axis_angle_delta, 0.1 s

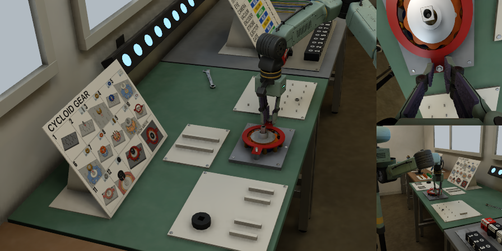R 589 -78 53, 0 0 -100, 90 -44 0, 19. Base. Camera 679 1383 912, 10 -85 -52, -99 -8 -6

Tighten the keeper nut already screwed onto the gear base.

position: 0.0 0.0 0.0; rotation: 0.00 0.00 1.00 15.4
base: 0.0 0.0 0.0
